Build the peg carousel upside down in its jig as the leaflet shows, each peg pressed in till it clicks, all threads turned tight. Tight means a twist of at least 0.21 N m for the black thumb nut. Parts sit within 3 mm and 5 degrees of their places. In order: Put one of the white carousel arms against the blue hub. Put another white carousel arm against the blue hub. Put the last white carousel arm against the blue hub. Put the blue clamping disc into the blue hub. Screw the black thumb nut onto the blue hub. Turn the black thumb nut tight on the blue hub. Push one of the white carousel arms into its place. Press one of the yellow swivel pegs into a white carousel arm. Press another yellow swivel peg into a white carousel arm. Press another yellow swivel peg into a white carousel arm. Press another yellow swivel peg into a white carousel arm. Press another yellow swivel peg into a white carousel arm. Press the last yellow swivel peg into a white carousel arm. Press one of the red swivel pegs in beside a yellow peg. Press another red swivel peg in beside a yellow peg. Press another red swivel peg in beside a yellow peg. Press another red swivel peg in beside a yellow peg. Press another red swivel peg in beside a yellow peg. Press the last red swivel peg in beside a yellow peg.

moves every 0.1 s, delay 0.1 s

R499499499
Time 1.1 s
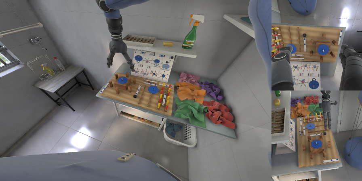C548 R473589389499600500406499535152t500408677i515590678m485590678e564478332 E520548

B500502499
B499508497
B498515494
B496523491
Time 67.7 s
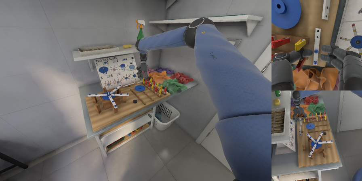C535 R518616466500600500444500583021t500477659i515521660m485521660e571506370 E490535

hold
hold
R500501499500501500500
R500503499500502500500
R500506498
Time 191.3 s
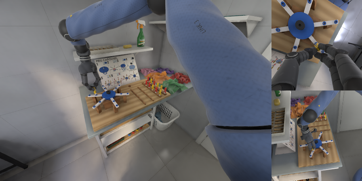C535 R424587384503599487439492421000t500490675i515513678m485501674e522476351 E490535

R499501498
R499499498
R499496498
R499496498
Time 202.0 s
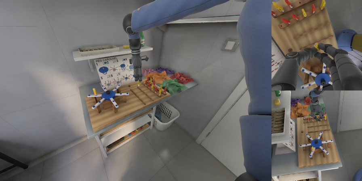C535 R500582402507600494511493401000t500490675i515512679m485501674e582467346 E490535

R444498466499494500500e463499505
R444500466499493500500e462500505
R445501466498493500500e460501505
R445502466498494500500e458502504
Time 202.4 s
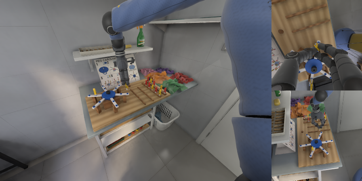C535 R477581389509599494521492402000t500490675i515512679m485501674e566465347 E490535

R446503467499494500500e459503503
R450503469499494500500e460503502
R455502472499494500500e464504501
R460502475499495501500e467504500
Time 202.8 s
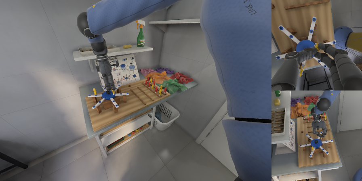C535 R455583375511599493529490405000t500490675i515512679m485501674e547465347 E490535

R466503479499496501500
R473502483499497501500
R479502486499498500500
R485502490500498500500
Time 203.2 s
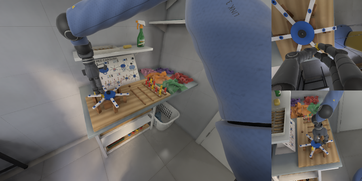C535 R440584366511599493535489407000t500490675i515512679m485501674e535466347 E490535

R490502493
R495501496i500480491
hold
hold
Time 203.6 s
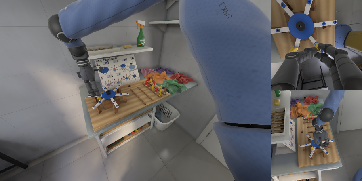C535 R436585364511599493537489408000t500490675i515512679m485501674e531467347 E490535

hold
hold
R499499499500499500500
R499500498500498500500
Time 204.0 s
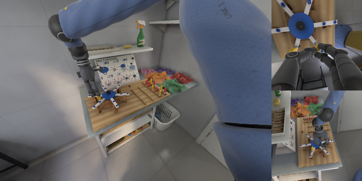C535 R436585364511599493537489408000t500490675i515512679m485501674e531467347 E490535

R499501498
R499502498501499500500
R499503498
R499504498
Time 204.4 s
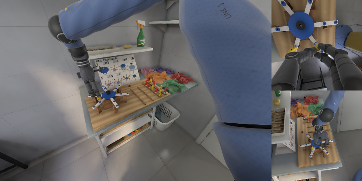C535 R436586363511599493539490408000t500490675i515512679m485501674e531468347 E490535

R499505499
R500506499
R500507499t500514494
R500508499
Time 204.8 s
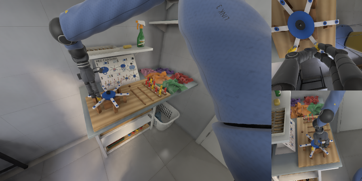C535 R436588364511599494539490408000t500490675i515512678m485501674e530468347 E490535

R499509499
hold
hold
Rt500516492i500483493
hold
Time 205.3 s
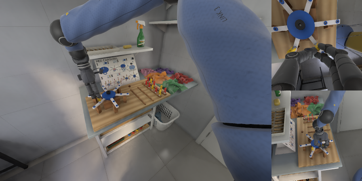C535 R436589364511599494539490408000t500490675i515512678m485501674e530469348 E490535

Rt500513494i500486495m500495498
R500502498t500504498i500494498m500498499
R499499499t500499500i500499500m500501500
R499499499500500500500t500497500i500501500m500502500
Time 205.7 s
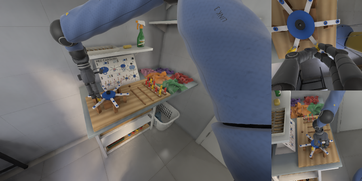C535 R436589364511599494539490408000t500490675i515513679m485502675e530469348 E490535

Rt500497500i500503500m500503500
Rt500496500i500504499m500505500
R499498498t500494501i500505500m500510502
R499493499t500494501i500504499m500511502
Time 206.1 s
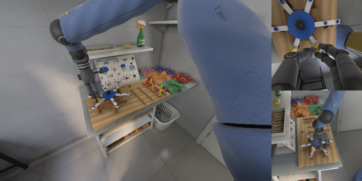C535 R436589364511599494539490408001t500487675i515515678m485504675e530469348 E490535

R500487499t500497501i500501500m500509503
R504476501m500506502e504487490
R510468504501501500500e510482486
R527475512501504500500i500499500e525487493
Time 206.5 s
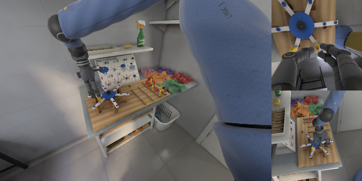C535 R436584364511599494539490409012t500482676i515518678m485515677e531466345 E490535

R543490520500506500500t500499500
R554502526500507500500
R557507528501507500500m500501500
R557508526501507500500e549506507
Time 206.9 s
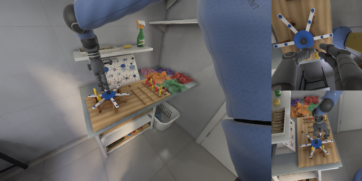C535 R452578372510599494532491406013t500481676i515518678m485516678e547463345 E490535

R556507526501507500500e547506504
R556507526501507500500e546507502
R556508526501507500500e545509502
R557508527501507500500e544510501
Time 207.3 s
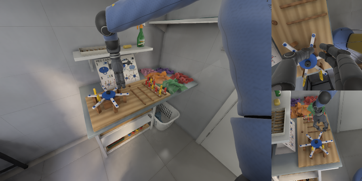C535 R476582383508599494523492403014t500481676i515518678m485517678e568465347 E490535

R556507526501507500500e542510499
R556507527501507500500e540511498
R556507526501507500500e538511497
R555507526501507500500e536511497
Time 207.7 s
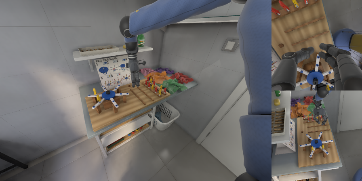C535 R501586395506600494512493401014t500481676i515518678m485517678e587469346 E490535

R555507526501507500500e534512497
R555507526501507500500e532512496
R556508526501507499500
R551506524501506499500
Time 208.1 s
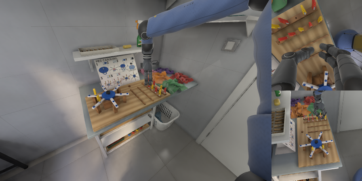C535 R524590406505600493502493400014t500481676i515518678m485517678e602474344 E490535

R546506522501506500500
R540505519501505500500e518509497
R535505516501505499500
R524507511501503499500
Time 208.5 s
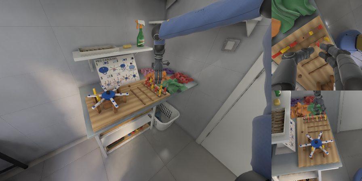C535 R545593416503600493493493400014t500481676i515518678m485517678e612479342 E490535

R517512508501502499500
R510512505501501500500
R505508502501501500500
R502503500
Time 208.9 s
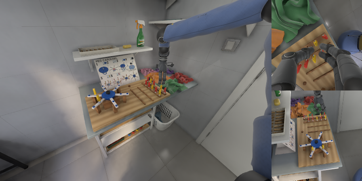C535 R554598421503600493490494401014t500481676i515518678m485517678e617482342 E490535

hold
hold
hold
hold
R499502499500499500500
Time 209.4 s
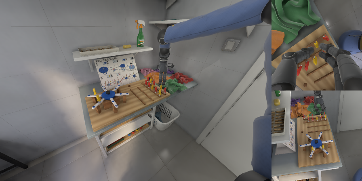C535 R554599421503600494489494401014t500481676i515518678m485517678e617483342 E490535

R499506500500498500500
R499509500
R499510499
R499510498
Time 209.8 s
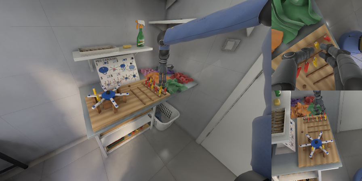C535 R554602421504600494491494401014t500481676i515518678m485517678e617484343 E490535

R499508499
R499504499
R499501499
hold
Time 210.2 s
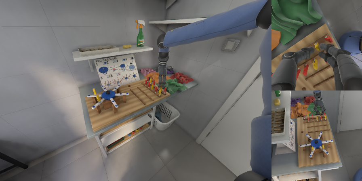C535 R554606421504600494491494401014t500481676i515518678m485517678e617486344 E490535

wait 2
Rt500504500i500495500m500496500
hold
Rt500504500i500495500m500496500
Rt500504500i500495500m500496500
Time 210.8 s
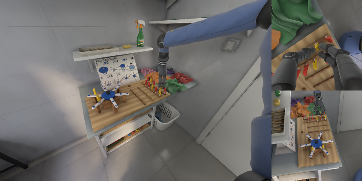C535 R554606421503600494491494401009t500483676i515515678m485515678e617486344 E490535

Rt500504500i500495500m500496500
Rt500499500i500499500m500496500
R499498499m500496500
Rt500501500i500497499m500501500
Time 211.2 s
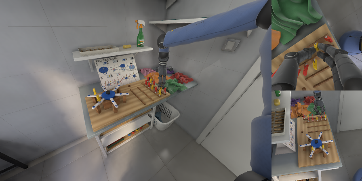C535 R554606421503600494491494401003t500486677i515512679m485511678e617486345 E490535

Rt500510497i500493497m500496498
R499497499t500516494i500487495m500491496
R499492498t500520491i500483493m500487494
R497485497500499500500t500517491i500482492e496493497
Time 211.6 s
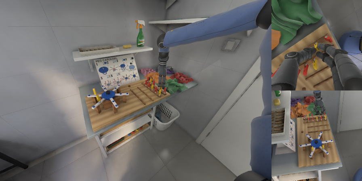C535 R554606421504600494491494401000t500488676i515512678m485507676e617486344 E490535

R492473494500496500500t500516492i500481492e493486494
R485463490500493500500e490481492
R474458484501489500500t500515493i500480491e486477491
R463459477501484499500
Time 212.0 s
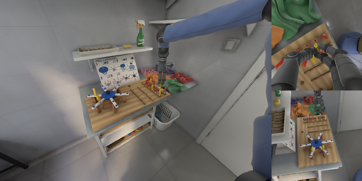C535 R551596419503600494496494400000t500490675i515512679m485502674e615480341 E490535

R452470470500478499500
R447485467500475499500
R444496466500474500500e473486503
R444499465499474500500e470486503
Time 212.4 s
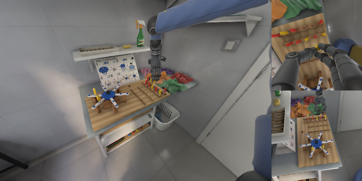C535 R530583406506600498530496405000t500490675i515512679m485502674e603468338 E490535

R443499463499474499500e467488504
R443499464500474499500e465490505
R443499464500473499500e463489504
R442500464499473499500e460489503
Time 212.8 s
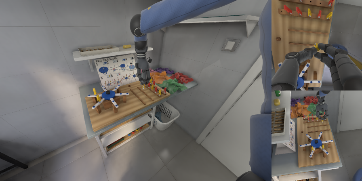C535 R509584394509600500559495420000t500490675i515512679m485502674e592464339 E490535

R442500464499474499500e458491503
R444500465499475499500e457491501
R448499467498476499500e458492500
R452499470498478499500e460494499
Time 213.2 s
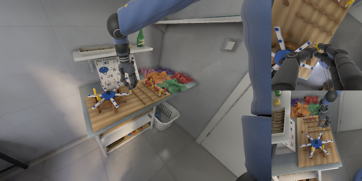C535 R485584379511599503585493448000t500490675i515512679m485502674e573458339 E490535

R457500473499480499500e463495498
R464500477499484499500e469497498
R471500482499487499500e475498499
R476500485499489500500e480499499
